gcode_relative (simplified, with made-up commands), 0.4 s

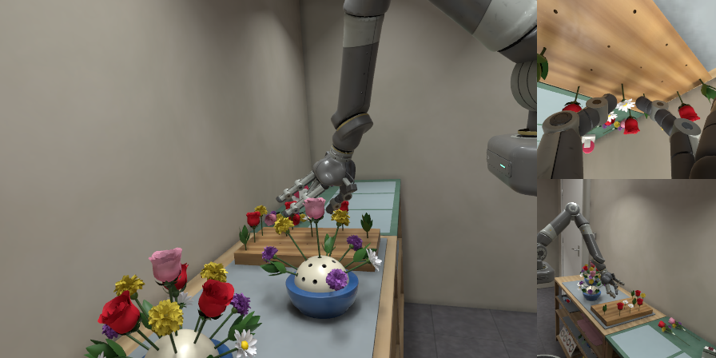R 557 -200 157, 39 -30 -87, 78 61 13, 26, tips 0 -26 176, 30 123 159, 0 23 178, -30 124 157. Base. Camera 321 837 426, 35 -92 -16, -94 -34 -9

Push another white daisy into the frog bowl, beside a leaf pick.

G91 G1 X13.5 Y-25.0 Z-27.8 A-7.1 B-4.9 C4.4 S25.7
